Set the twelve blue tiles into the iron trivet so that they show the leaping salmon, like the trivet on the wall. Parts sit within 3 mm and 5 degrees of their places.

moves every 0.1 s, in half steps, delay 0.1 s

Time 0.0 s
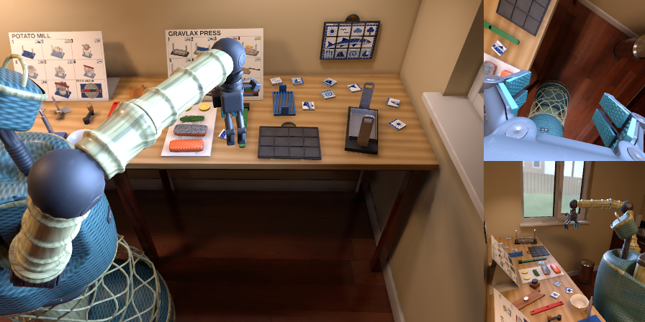C545 R483668459500600500516500401112e420607357

hold
B502500497
B508500489
B517500478
R504502497 B525499467
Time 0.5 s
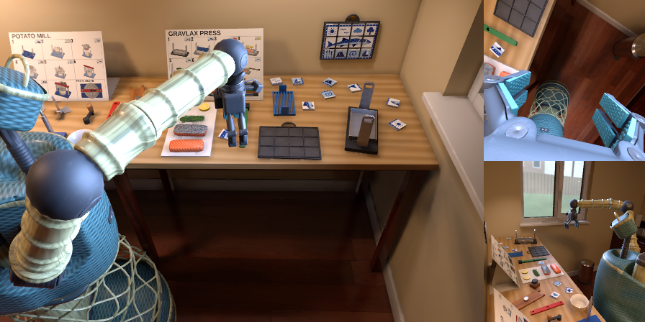C545 R487667455500600500512500401112e421607355

B532499456
B538498449
R500500500 B544498440
R502500498 B550497434
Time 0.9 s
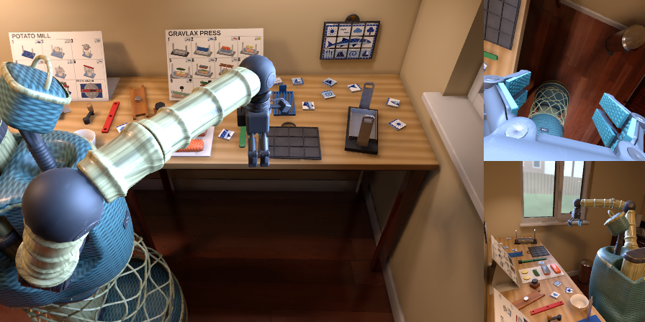C545 R504668430500600500496500400112e424607342

B554496428
B556496426
R498500498 B557496426
B557496425
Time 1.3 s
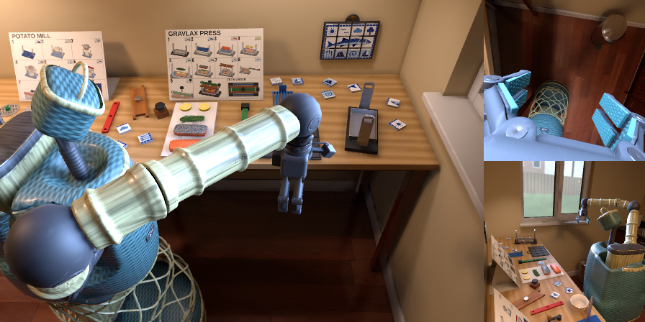C545 R523668390500600500474500404112e424607323

B556496426
B554496428
B550496433
B546497441
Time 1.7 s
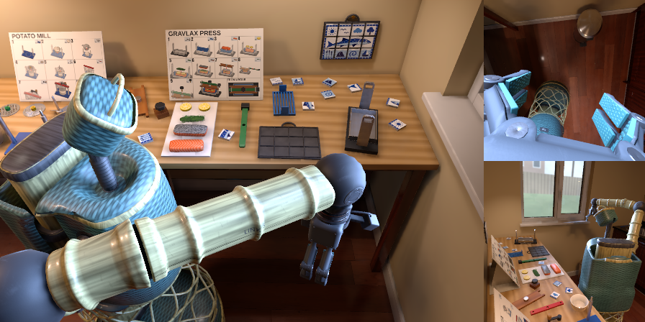C545 R531668348500600500453500412112e419607305

B540498449
R503500504 B533498456
R499498504 B526498465
B519499477
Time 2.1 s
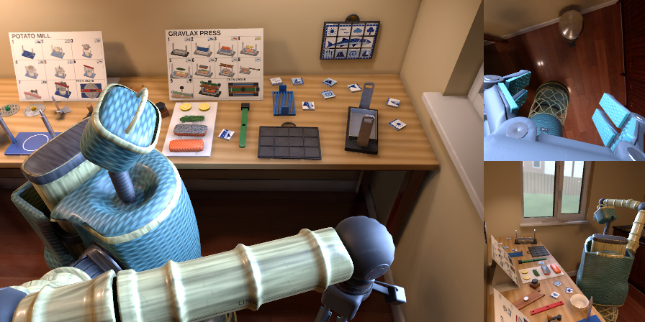C545 R532668322500600500441500419112e415607295

B510499488
R503500506 B503499497
B500499503
B500499508
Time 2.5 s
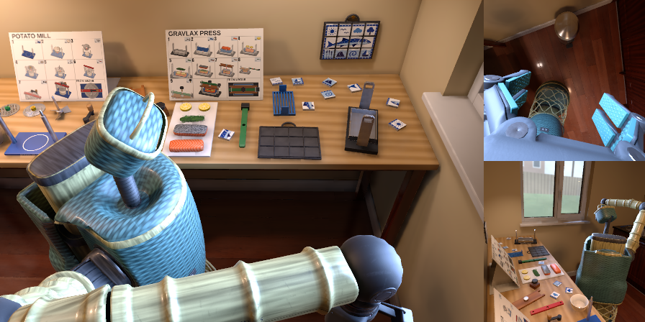C545 R533668319500600500440500420112e417607293

B501499514
B502499522
R503498504 B503499528
B503499534
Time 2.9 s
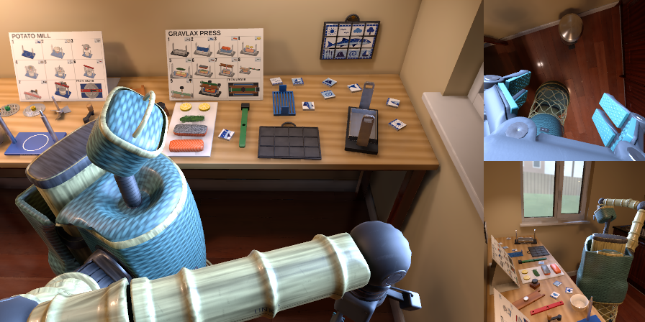C545 R540668327500600500445500416112e425607294

B504499539
B504499544
B505499550
B506500555
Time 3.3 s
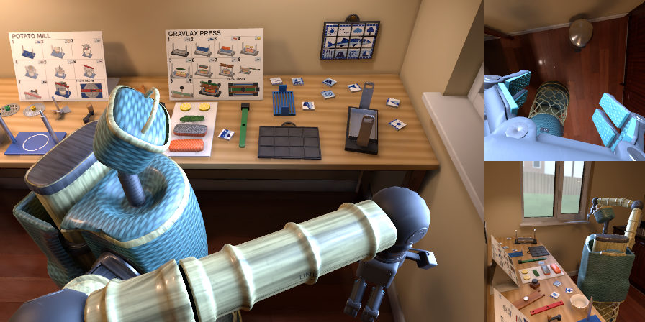C545 R552668344500600500457500410112e443607296

R500500502 B506500560
B506500563
B507500567
R500500502 B508500571
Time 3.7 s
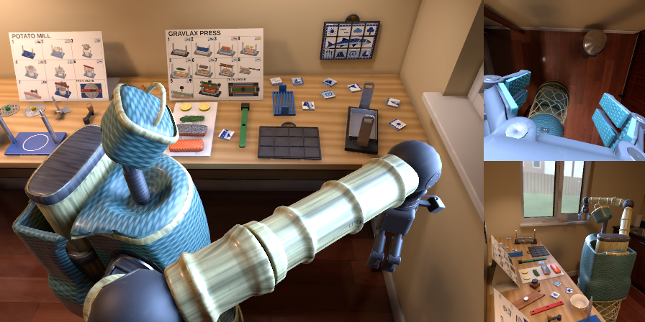C545 R565667371500600500474500403112e467607303

B508500575
B508500578
B508500580
B509500582
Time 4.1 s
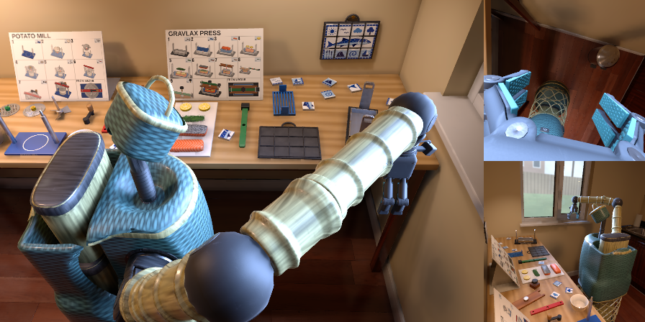C545 R574668407500600500498500400112e494607319

R500500502 B509500584
B509500587
B509500587
B509500586
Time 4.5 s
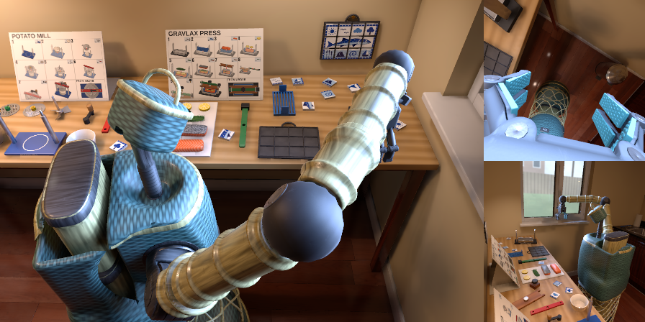C545 R574668448500600500523500403112e519607342

B509500586
B509500587
R498500502 B509500586
B509500585
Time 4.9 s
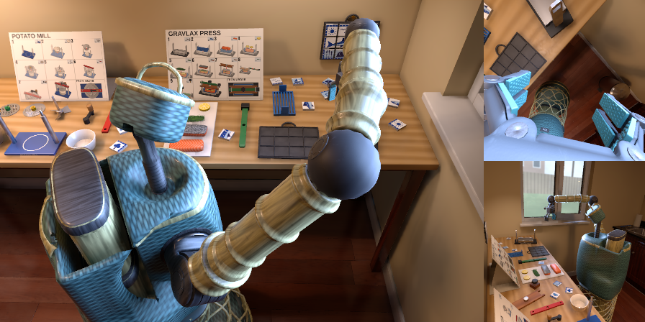C545 R564668487500600500547500412112e538607371

B509500583
B509499580
B509499578
B508499575
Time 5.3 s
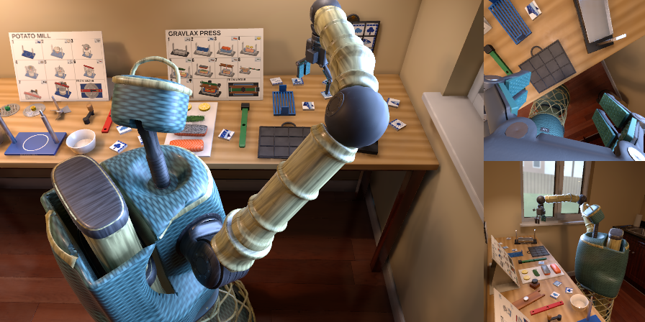C545 R546668520500600500566500425112e548607401

B507499572
B507499568
B507499563
R502500498 B507499559
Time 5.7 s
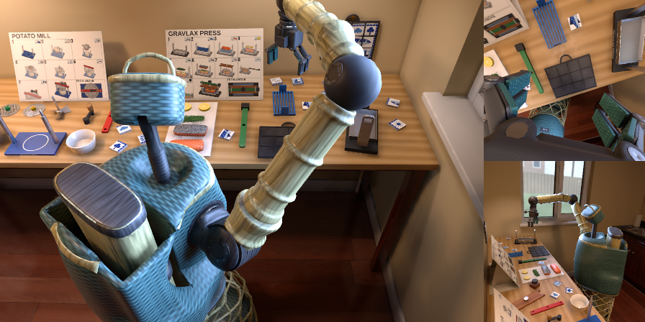C545 R524668544500600500580500440112e550607428

B506499555
B506499550
B505499544
B505499539
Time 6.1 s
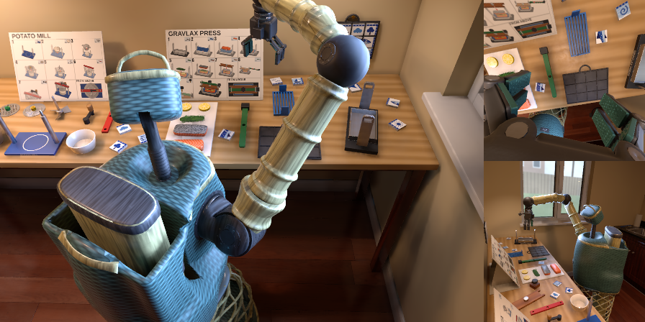C545 R505668559500600500588500453112e549607447

B504499532
B503499526
R500500500 B503499519
R502498498 B503499513
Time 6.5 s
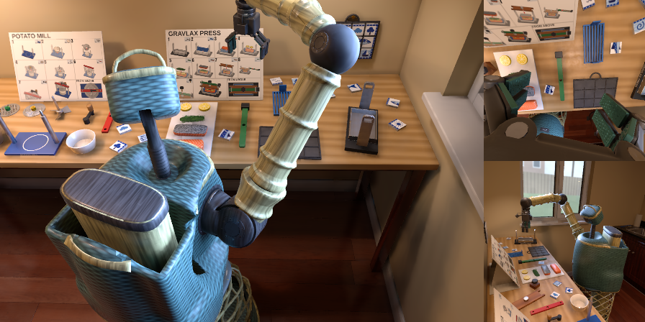C545 R494668566500600500592500460112e547607458

R504500499 B502499508
hold
hold
hold
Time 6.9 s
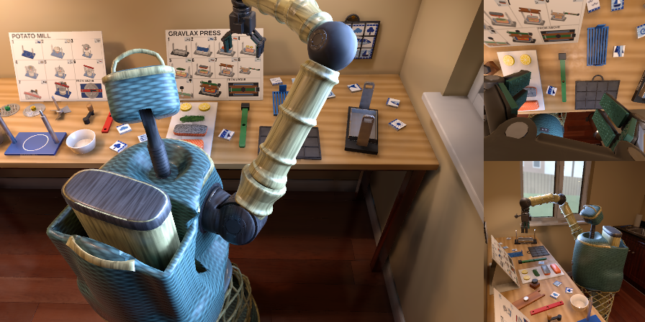C545 R492668567500600500592500462112e546607460

hold
hold
hold
R487506496500492500460 B500500500
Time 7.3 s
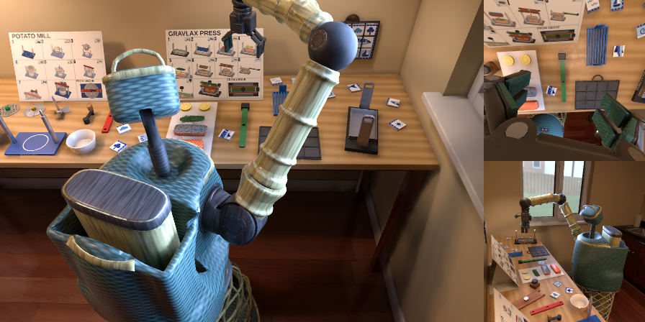C545 R493668567500600500592500462112e546607460

R473514492500482500460
R451526485500468500460
R430538480500454500461
R418546476500446500500e501514532
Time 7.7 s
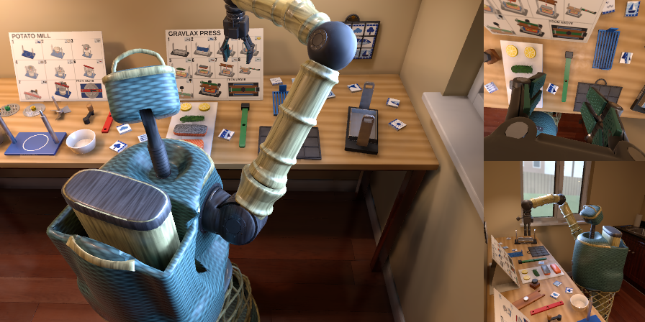C545 R482673564500600500599500485062e546608463

R413548474500442500500e500518538
R413548472500442500500e496518541
R411548473500442502500
R411548471498440502500
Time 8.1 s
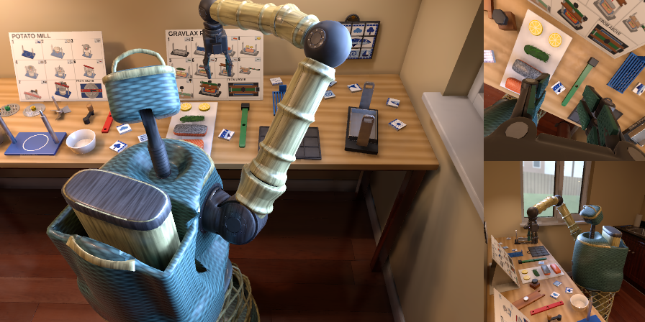C545 R463684558501600500596499529062e545611472

R411550473498440500500
R411550473500442500500e478524556
R409548473500442502500e478528560
R413548472498442502500e472526559
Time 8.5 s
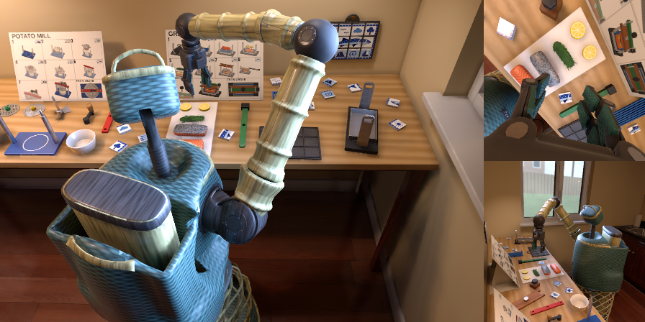C545 R443695552501600500573499569062e539616484

R413548472498442502500e464526560
R411550473500442502500e460528560
R411550473500442502500e454530561
R413548472500442502500e450534562
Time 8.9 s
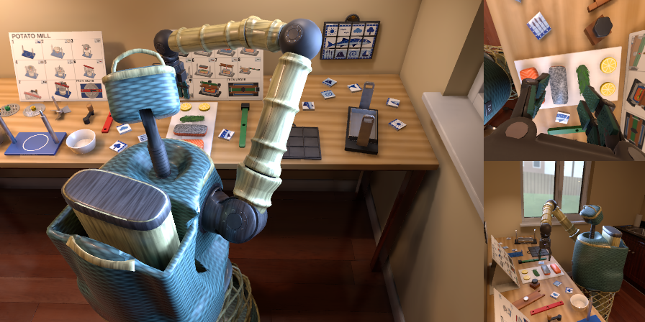C545 R424706546500600500535500594062e530622498

R411548473500440502500e446536562
R411550473500442500500e440538561
R413550472500442500500e438540558
R415552474500442502500e437544556
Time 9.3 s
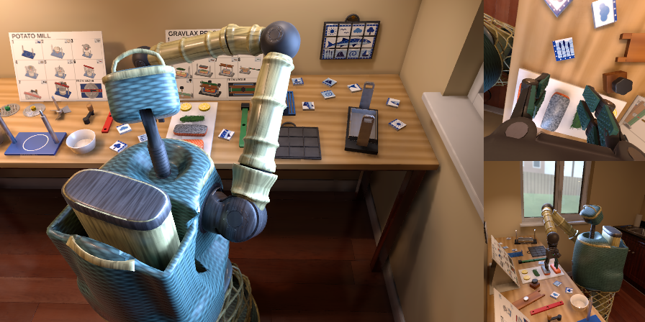C545 R404717540501600500490500599062e516630511

R424552475500446502500e441544551
R445546482500458502500
R468538488500472500500
R487526496500488500500
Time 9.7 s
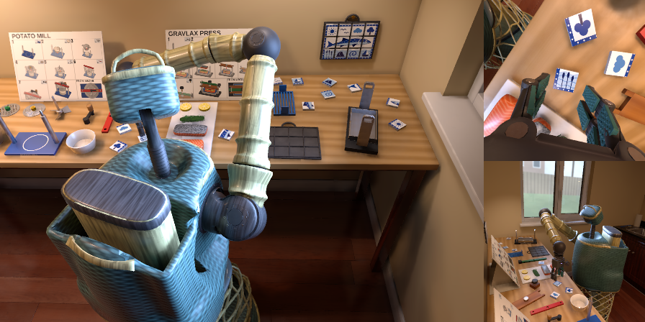C545 R391727537501600500458500591062e505638520

R498514498
R502506500500500502500
hold
hold
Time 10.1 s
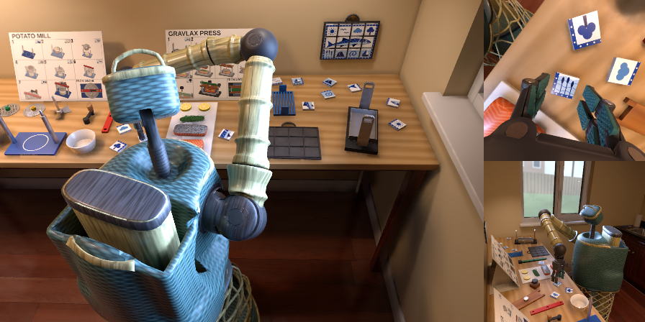C545 R391729536500600500457500590062e505638521

hold
R498514500
R498530500500498500500
R498536500e496518515
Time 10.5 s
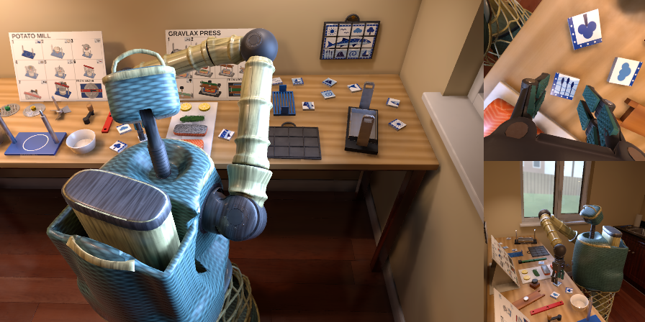C545 R391733536500600500456500590062e504639522

R500532500
R502522500
R500512500
hold
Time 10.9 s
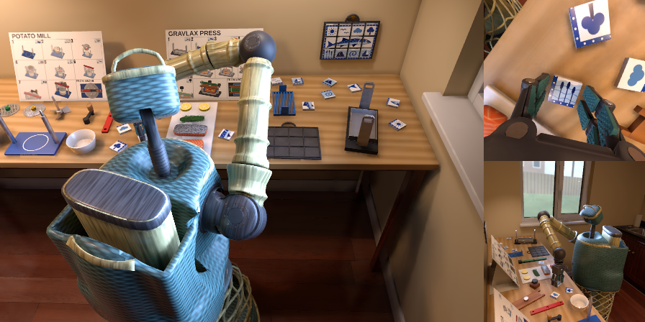C545 R391738537500600500456500590062e504642524

R500502500
hold
hold
R500500498500500500478
hold
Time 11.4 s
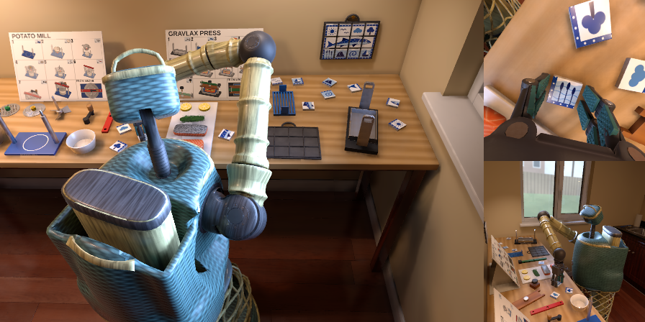C545 R391738537500600500456500590062e504642524

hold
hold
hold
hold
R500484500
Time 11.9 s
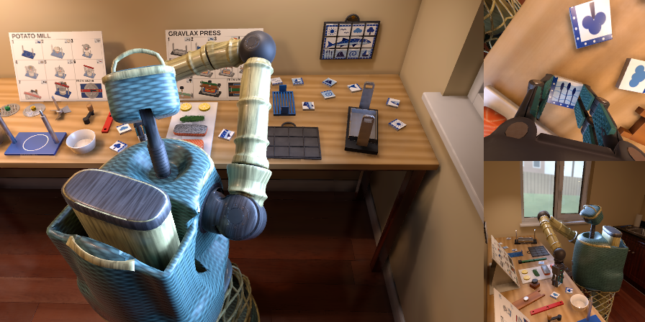C545 R391738536500600500456500590049e504642524

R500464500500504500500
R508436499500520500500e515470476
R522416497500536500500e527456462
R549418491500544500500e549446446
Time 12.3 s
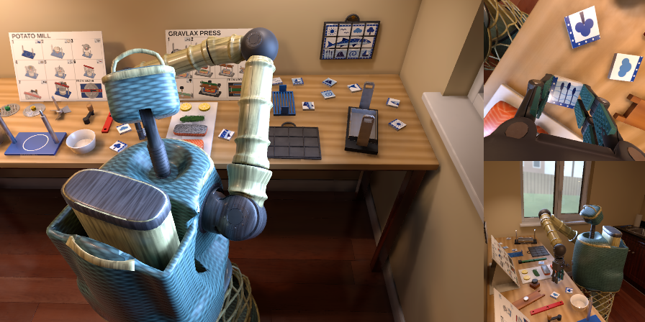C545 R393725536500600501470499595050e507635518

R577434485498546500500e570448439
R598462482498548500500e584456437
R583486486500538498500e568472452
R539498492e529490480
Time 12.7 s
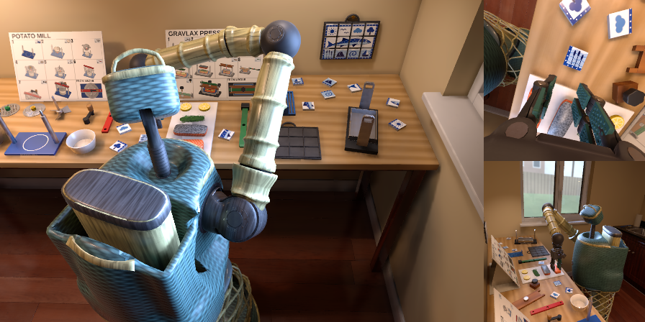C545 R411716532499600501502499600040e523625505

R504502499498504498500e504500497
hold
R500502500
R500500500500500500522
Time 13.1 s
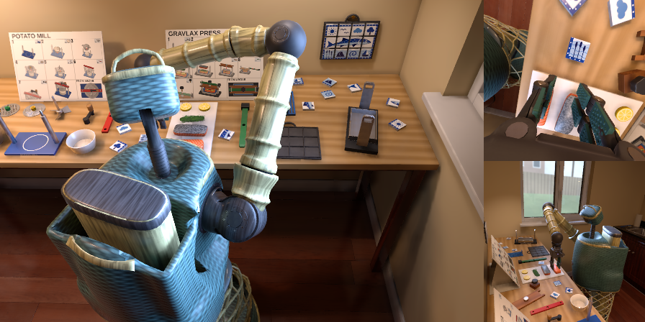C545 R412716532500600500504500600040e524625505

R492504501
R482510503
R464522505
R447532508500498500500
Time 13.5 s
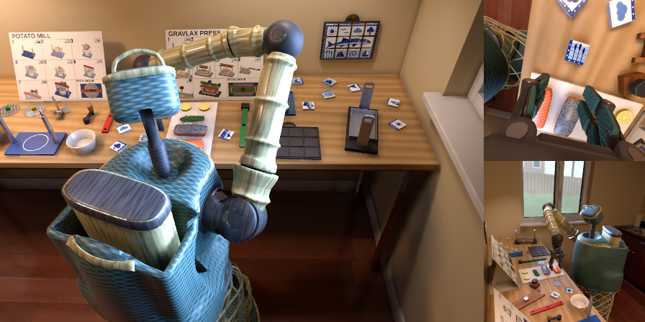C545 R408718533500600500505500600062e519626507

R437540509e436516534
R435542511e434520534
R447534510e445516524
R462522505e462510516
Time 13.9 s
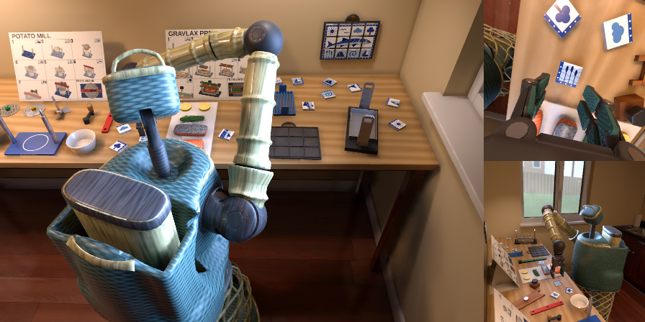C545 R394727535500600499504501600062e505629513

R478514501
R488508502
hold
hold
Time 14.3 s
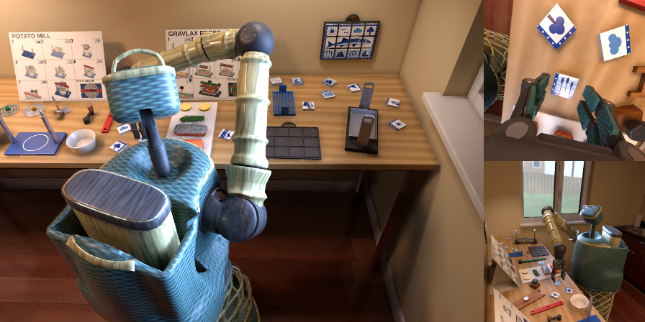C545 R391729536500600500504500600062e502630515

hold
R500516500500498500500
R500532500
R500536500
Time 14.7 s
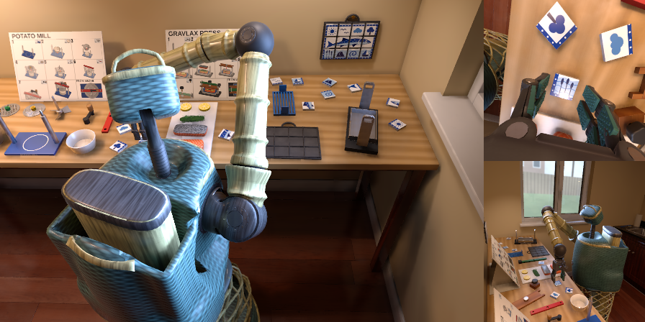C545 R391733536500600500503500600062e501631516

R500530500
R500522500e497510508
R502514500e501508506
R502506500e500502502
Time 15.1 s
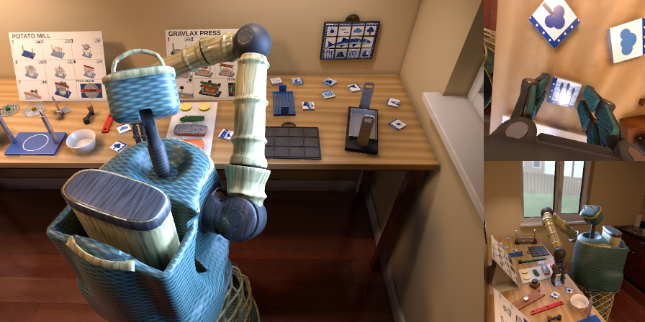C545 R391738536500600500503500600062e500633517

hold
hold
hold
R500500500500500500478
hold
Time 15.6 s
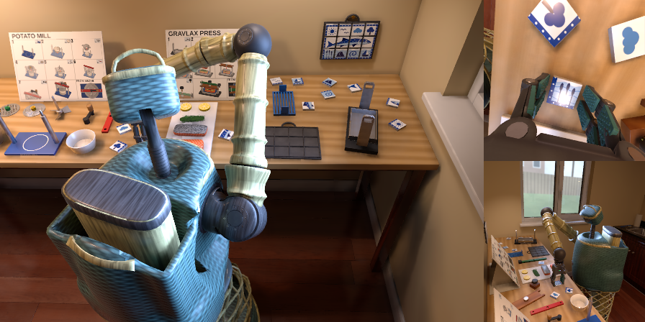C545 R391738536500600500503500600060e500633517

hold
hold
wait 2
R500484500
R500466500500502500500
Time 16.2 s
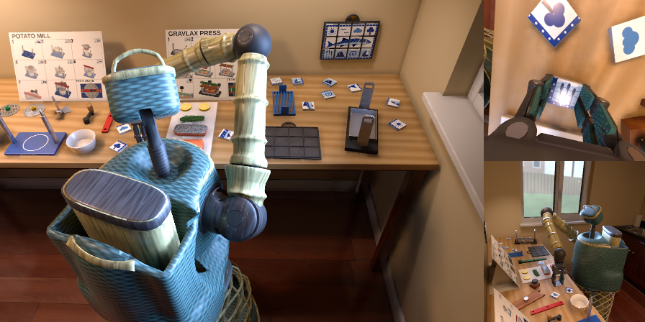C545 R391738536500600500503500600049e500633517

R508438497500514500500e516472473
R520416495500528500500e528460459
R549416491500534500500e551454448
R577434487500536500500e572456441
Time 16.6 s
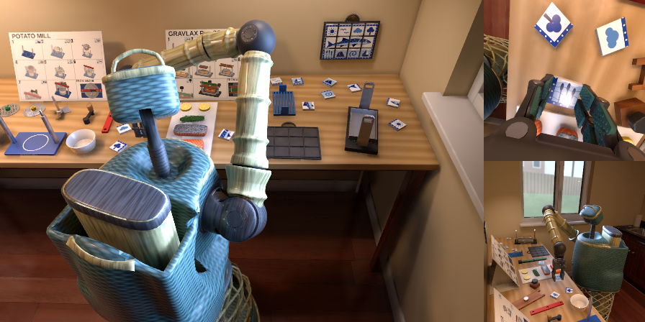C545 R395723535500600500517500599049e507624508

R596462482500538500500e582464440
R606484480500538498500e586472439
R610496480498538498500e586478437
R610500480498536498500e586480435
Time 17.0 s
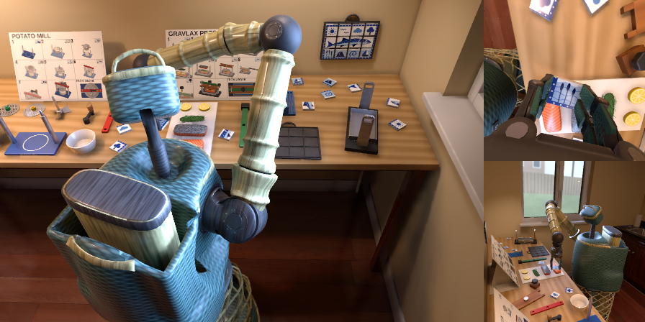C545 R416716531500600501545500590049e526617494

R610500480500536498500e583484431
R610500480500538498500e582488427
R612500480498538498500e582494423
R612500480500538498500e580496422
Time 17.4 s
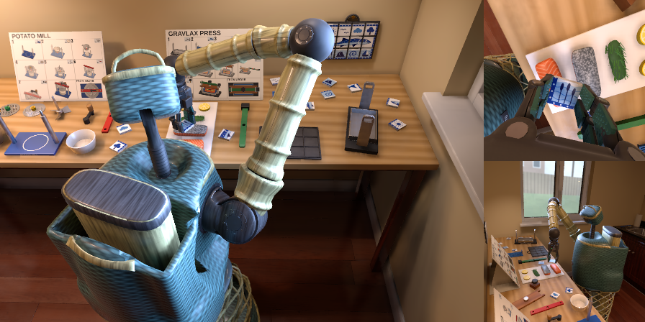C545 R441716526499600500568500573049e545615477

R612502480500538498500
R612500480500538498500
R612500480500536498500e572512413
R612500480500536498500e572520415
